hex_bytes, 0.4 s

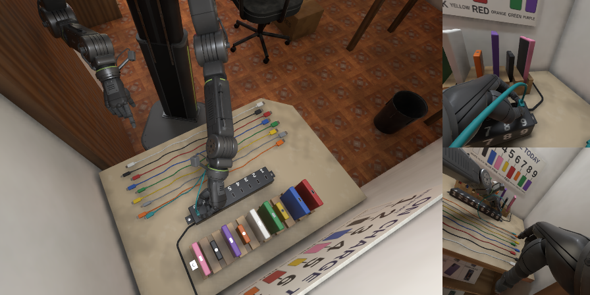R -265 617 402, 21 95 -21, 25 -26 -93, 60, tips 13 -11 103, 13 88 104, 5 36 63, -9 33 56, -18 33 50. L -57 703 126, -61 69 -38, -53 0 85, 1, tips 13 -31 104, 14 -52 106, 6 -37 53, -9 -36 47, -18 -35 43. Base. Camera 759, 1 90 43, 100 -1 0

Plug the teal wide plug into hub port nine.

8027FD7FE80080080040580080080080080080080080080080080080080080080082A7EC7C3800800800FFF7E38A387B7DB75A88C800800800800800800800800800800800800
